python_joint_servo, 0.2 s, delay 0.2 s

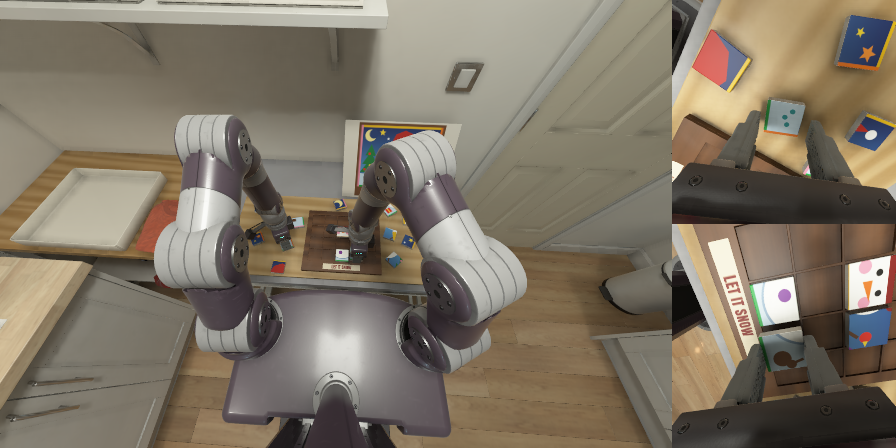R joints -28 19 39 110 -1 12 119, 322 -51 60, 0 0 -100, 100 -1 0, 44. L joints 3 24 33 112 -1 10 -66, 363 207 54, 1 0 -100, 90 43 1, 53. Torso joints 714. Base. Camera 10 4 774, 51 3 -86, 5 -100 0
right.servo_j([-0.486, 0.338, 0.675, 1.920, -0.012, 0.209, 2.078])
right.gripper.move(0.044)
left.servo_j([0.056, 0.423, 0.578, 1.957, -0.021, 0.176, -1.157])
left.gripper.move(0.053)
torso.move(0.714)
base.move(0.000, 0.000, 0.000)

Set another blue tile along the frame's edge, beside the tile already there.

right.servo_j([-0.483, 0.369, 0.697, 1.905, 0.010, 0.162, 2.053])
right.gripper.move(0.036)
left.servo_j([0.053, 0.475, 0.599, 1.924, -0.023, 0.139, -1.138])
